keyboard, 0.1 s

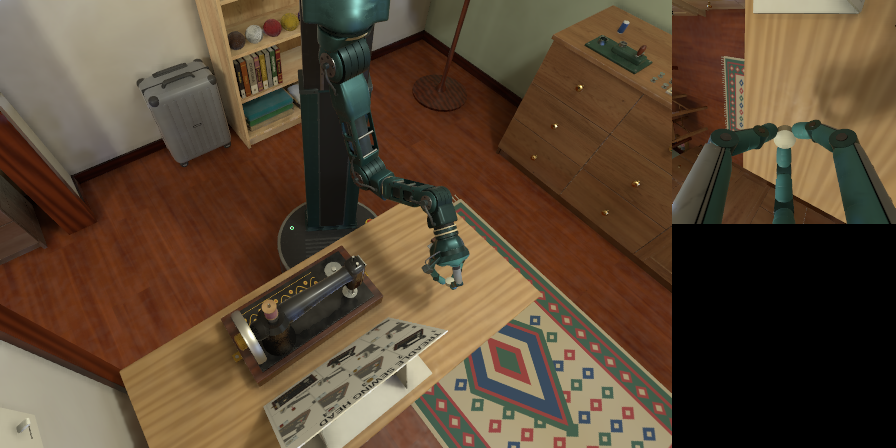R 346 982 461, 23 92 -32, -20 37 91, 21, tips 0 -18 152, 17 10 151, -17 10 152. Base. Camera 1113, 2 84 55, 100 -3 0

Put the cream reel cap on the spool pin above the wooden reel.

> a19 r11 s9 e3 l1 x15
